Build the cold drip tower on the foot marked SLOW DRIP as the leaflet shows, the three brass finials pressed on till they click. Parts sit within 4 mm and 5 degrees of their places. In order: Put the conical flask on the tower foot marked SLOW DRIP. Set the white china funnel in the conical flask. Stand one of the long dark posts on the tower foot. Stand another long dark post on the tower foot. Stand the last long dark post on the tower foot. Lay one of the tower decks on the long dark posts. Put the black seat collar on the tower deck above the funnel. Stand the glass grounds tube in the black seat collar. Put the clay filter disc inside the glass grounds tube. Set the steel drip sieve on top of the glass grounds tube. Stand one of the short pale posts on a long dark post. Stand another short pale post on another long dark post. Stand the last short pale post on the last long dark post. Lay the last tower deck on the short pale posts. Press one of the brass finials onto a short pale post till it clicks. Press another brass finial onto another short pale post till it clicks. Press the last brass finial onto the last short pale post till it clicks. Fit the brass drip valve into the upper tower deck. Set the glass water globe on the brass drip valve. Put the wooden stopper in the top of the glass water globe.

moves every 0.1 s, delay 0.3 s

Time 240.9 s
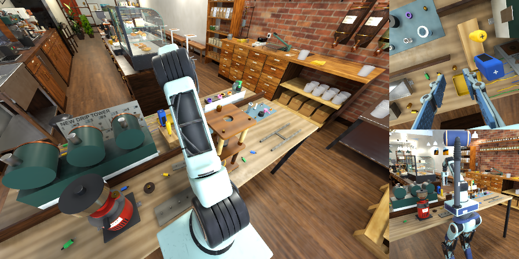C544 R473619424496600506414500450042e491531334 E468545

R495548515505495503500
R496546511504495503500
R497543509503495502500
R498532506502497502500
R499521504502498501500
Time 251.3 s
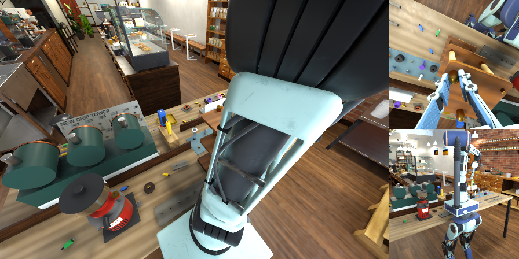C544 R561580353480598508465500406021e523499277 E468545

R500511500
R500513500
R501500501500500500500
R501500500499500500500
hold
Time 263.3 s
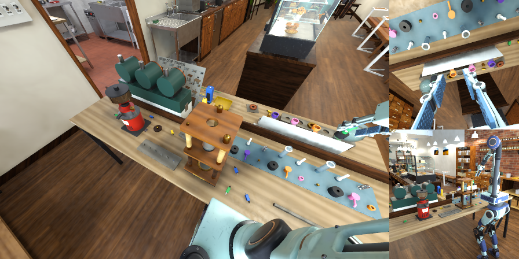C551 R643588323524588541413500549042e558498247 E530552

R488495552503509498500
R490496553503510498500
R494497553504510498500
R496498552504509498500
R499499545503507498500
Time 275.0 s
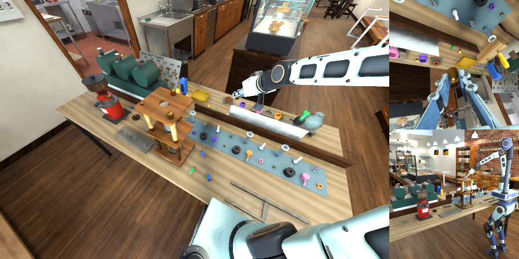C551 R558596382485574565402500478021e581505258 E530552

R486488496500494500500
R476479492500489500500
R467473490500485500500
R463469488500483500500
R460467488500482501500
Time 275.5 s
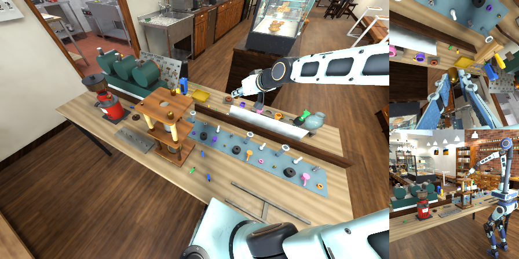C551 R555594381483574565403500474021e582506257 E530552

R459468487500481501500
R459471488500481500500
R458474488500481500500
R459477487500481501500
R459480487500481501500
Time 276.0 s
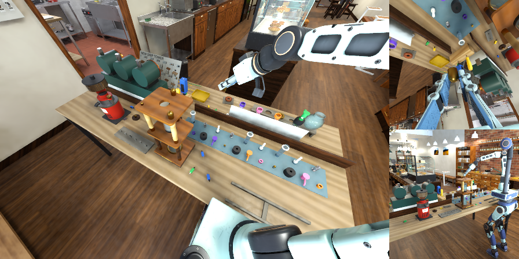C551 R536578374464574556416500446021e591509254 E530552

R460484487500482501500
R458487487500481500500
R459489487500481500500
R459492487500482501500
R459496487500482501500
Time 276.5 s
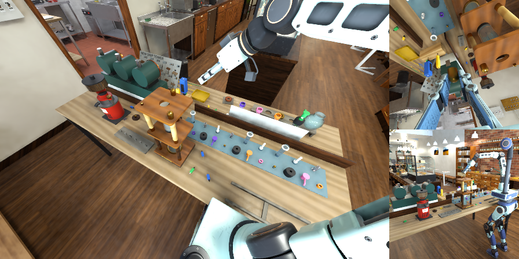C551 R513565367446574540440500420021e595515264 E530552

R459499487500482500500
R459501487500482500500
R459504486500482501500e486516535
R459507486501481501500
R459510488501482501500
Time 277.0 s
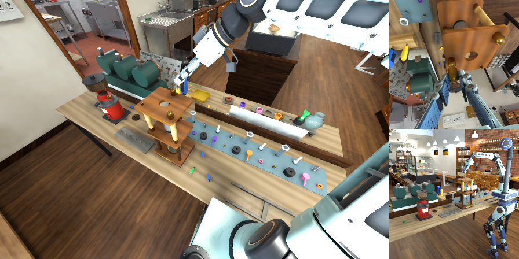C551 R490562360436575518472500404021e591520280 E530552

R459512487500482500500
R460514487500483500500
R465513488500485500500
R474510491500488501500
R482507494501492501500
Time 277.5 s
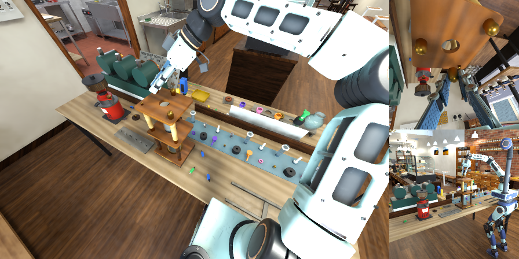C551 R467566353433574495507500400021e579529300 E530552

R492503497
hold
R501499500500500500500
hold
R500500500
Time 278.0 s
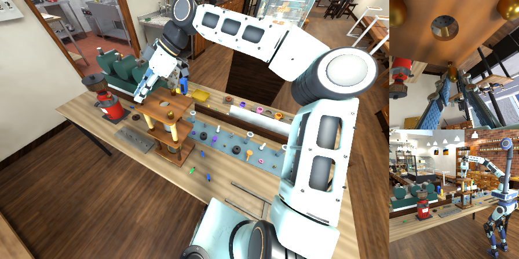C551 R454572348435574482526500404021e569534309 E530552

hold
hold
R499500500
hold
hold
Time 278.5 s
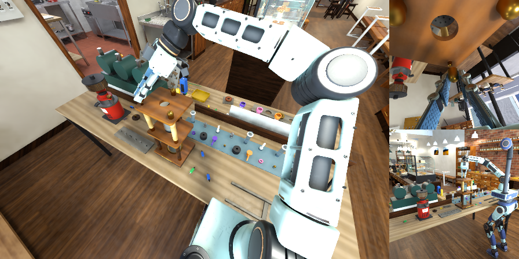C551 R455571348435574482526500404021e569534309 E530552

R500499500
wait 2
R500501500
R500503501
R500505501
R500505501
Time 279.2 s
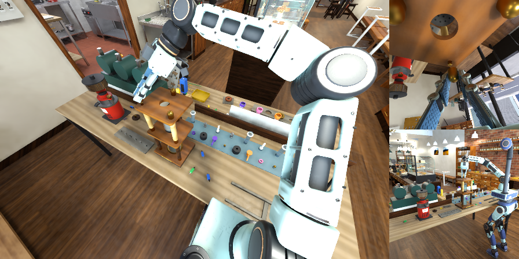C551 R454571348435574482526500404021e569534309 E530552

R500505501
R500504502
R499504501
R499505500
R500505500
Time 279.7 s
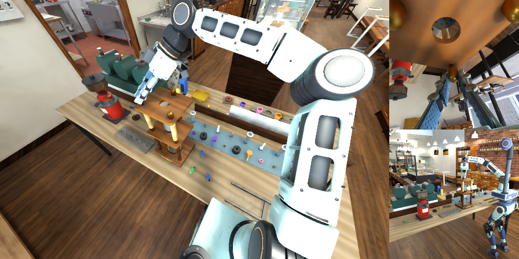C551 R454574349435574482527500404021e569535309 E530552

R501505500
R501506500
R500505500
R500506500
R499508500
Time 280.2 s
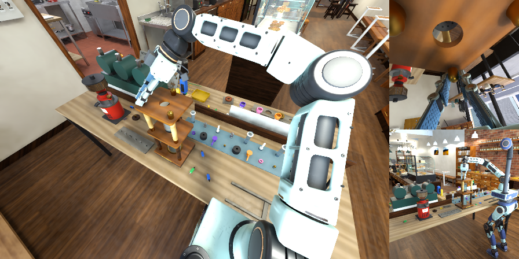C551 R454577349435574482526500404021e569536310 E530552

R500510501
R500512501
R500514501
R499501501500500500500
R499500501500500498500
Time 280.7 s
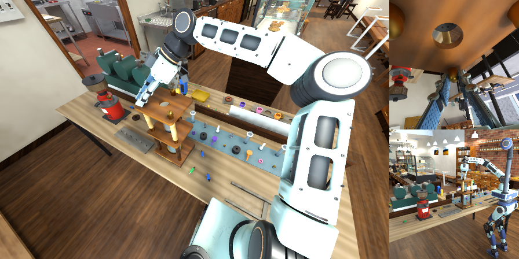C551 R454577350434573483526501404021e570536310 E530552

hold
R500500500500500499500
hold
hold
R500499499500500499500
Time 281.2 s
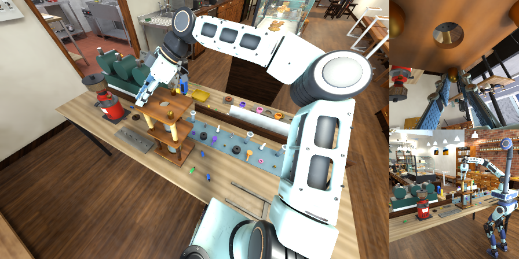C551 R454577349435574483526501404021e570536310 E530552

R500498499
hold
hold
hold
R500499500
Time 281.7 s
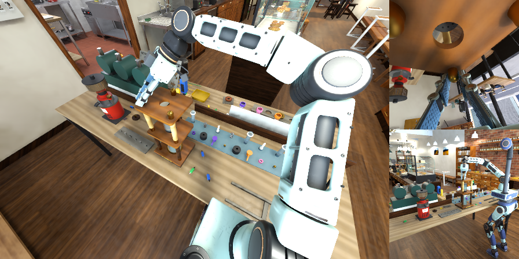C551 R454577349435574483526500404021e569536310 E530552

R500501500500500500514
hold
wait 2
R501499500
R505495501
R510488503
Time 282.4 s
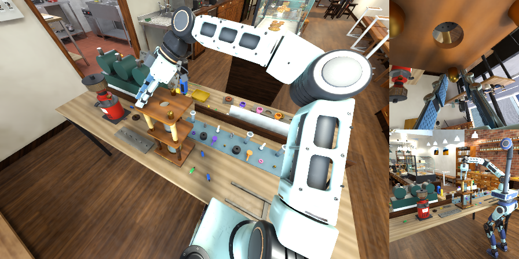C551 R454577349435574483526500404036e569536310 E530552

R517479506
R523471509500499499540
R528468512
R529471514500499498500
R529482515501499497500
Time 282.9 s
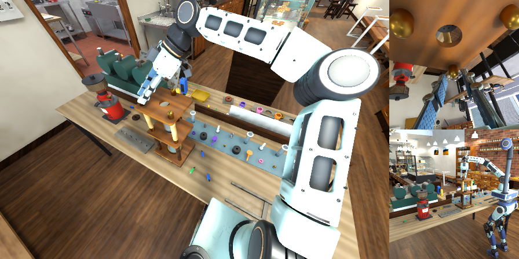C551 R458572351435574483526500403036e571534308 E530552

R526494513501499497500
R522501511500499497500
R521503510500499497500
R528507511501499496500
R538510514502499495500e510505501
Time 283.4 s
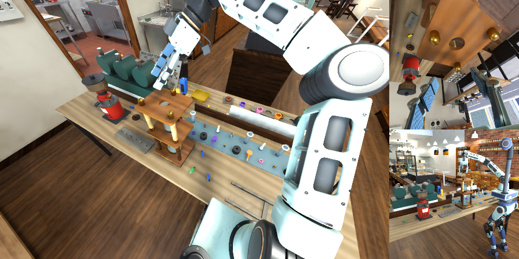C551 R473560358438577482528500404076e571532306 E530552

R543511515502498494500
R540512514502498494500
R529510509501499495500
R521507506501499496500
R522508507501498496500
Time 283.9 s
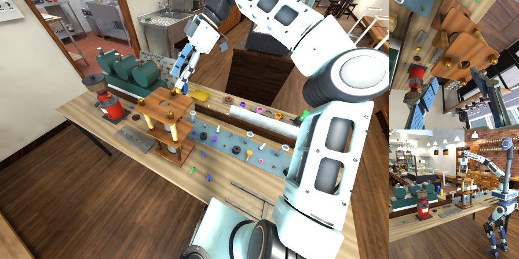C551 R491564365445582483530500405076e575534307 E530552

R527510509502498495500
R537514511502498494500
R545516512503498493500
R548517513503498492500
R548517512503498491500e508505501
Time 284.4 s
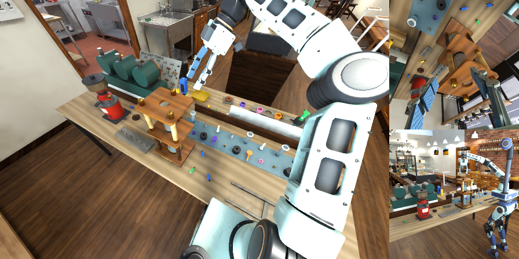C551 R506569369452586483533500406076e577535306 E530552

R542516511503497492500
R536514509502498493500
R526509506502499495500
R520507504502499496500
R524509505502498495500
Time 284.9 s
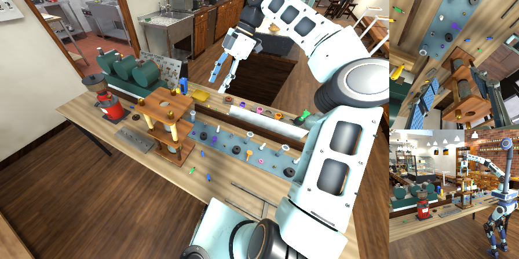C551 R531578376465593486537500407076e582538306 E530552

R533513508502498494500
R542515511503498493500
R548517512504497491500
R549518512504497490500
R548518512504497491500e510506497
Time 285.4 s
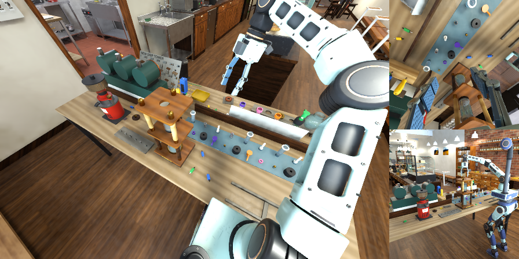C551 R546583379474596489540500408076e585539305 E530552

R546516511505497491500e512506497
R541514510504498492500
R531510507503498494500
R522508506503499495500
R522507506503499495500
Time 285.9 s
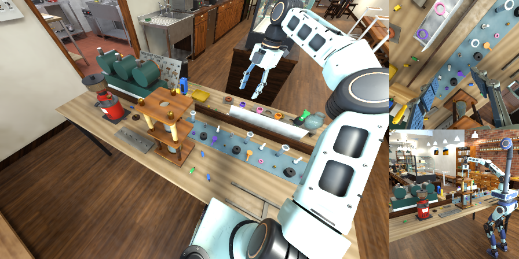C551 R572593386491599495545500411076e590541304 E530552

R527509507503498494500
R537514509504497493500
R545517511505497491500
R549518513506497491500
R548518513506497491500e513510496
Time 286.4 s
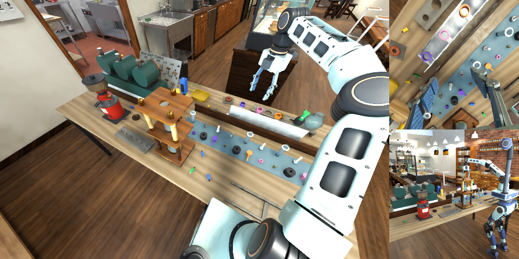C551 R588598389501600500548500412076e593543303 E530552

R544518511505497491500e513510496
R538516511505497492500
R528512508504498494500
R520509506503499495500
R521511506504498495500
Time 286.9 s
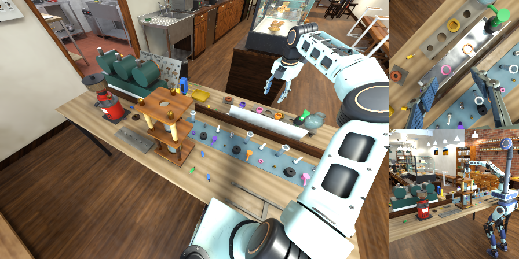C551 R613608396517598510553499415076e599547301 E530552

R526516508504498494500
R533525509505498494500
R535533511506497493500
R535539510505497492500e513520497
R532541509505498493500e513524499
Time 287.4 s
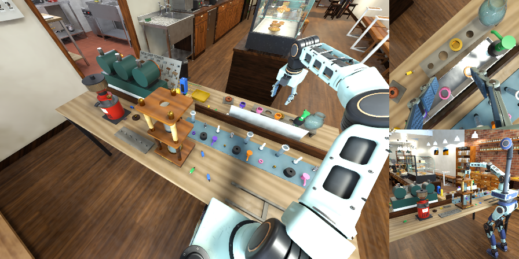C551 R627615400526595517556499417076e603551300 E530552

R527542508505498494500
R523540507504498495500
R516531505503499496500
R509520504503499498500
R504510501
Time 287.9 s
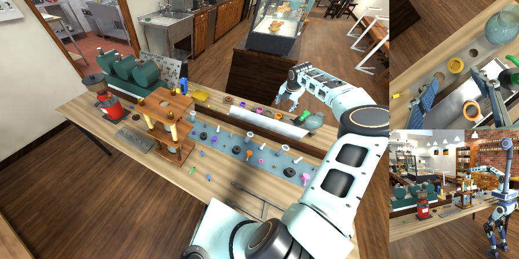C551 R645636405537589527560499420076e609561300 E530552

hold
hold
hold
R501505502
R502511504500500499500
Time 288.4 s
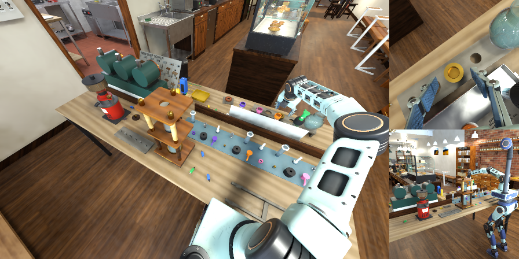C551 R650646406539587531561500421076e611566300 E530552

R504518506
R507521508
R508520508
R508519507
R507515505
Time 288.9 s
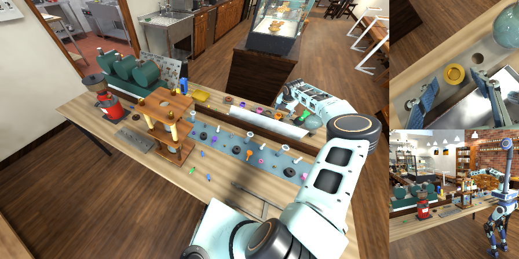C551 R652651408540586530561499421076e609570302 E530552

R505511504
R503505502
hold
hold
R500500500500500500470
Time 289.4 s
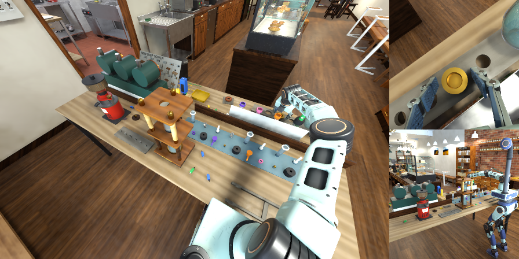C551 R655660411540586530561500421076e606579307 E530552

hold
hold
hold
hold
hold
R500499500
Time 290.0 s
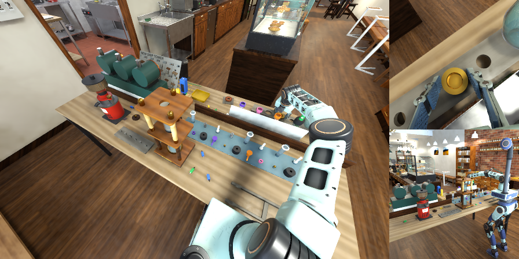C551 R655660411540586531561500421057e606579307 E530552

R500494500
R500489500
R500484500e502495498
R500482500
R500481500
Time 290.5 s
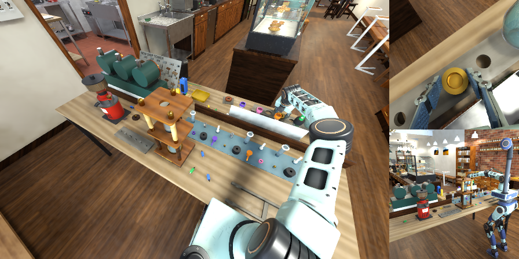C551 R655659411540586530561499421057e606579307 E530552

R499481500
R500483500
R500486500
R500491500
hold
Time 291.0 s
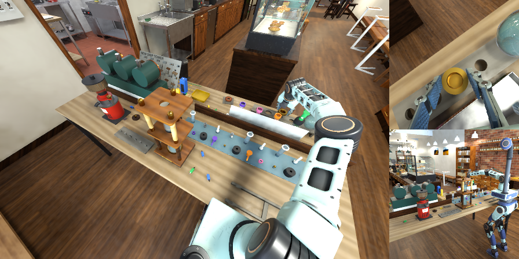C551 R655650411540586531561499421057e607575306 E530552

hold
hold
hold
R496494497500503500500
R492487493500506500500
R486476487500511500500
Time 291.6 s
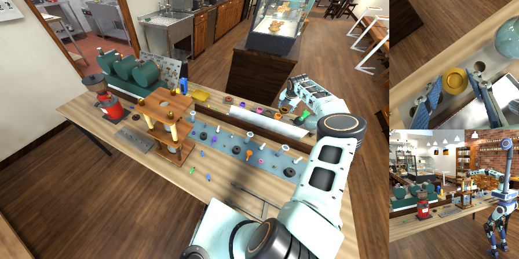C551 R655646411540586530561500421057e606573305 E530552

R481469483499515501500
R478465481499517501500e493475497
R476464480499518501500
R476464478499518501500
R474465478499519502500
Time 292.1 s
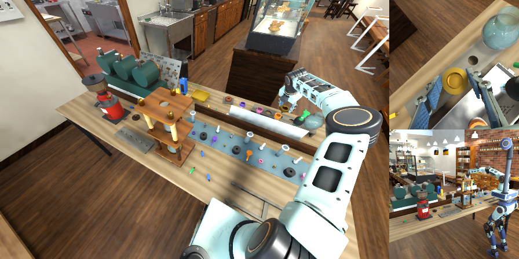C551 R649637406544586524548500413057e605563304 E530552

R472471478500519501500
R470477479500518500500
R468482478499518500500
R466485477499519501500e488489502
R464488477499519500500e488490502
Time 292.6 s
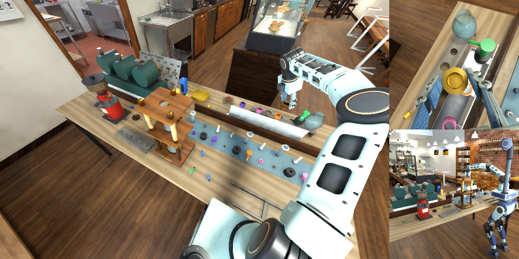C551 R636619395548587508516500401057e600549302 E530552

R464488476499519500500e487489502
R464488477499519500500e487491502
R464488476499519500500e487491502
R465488477499518500500e489492501
R463488477500519500500e488490501
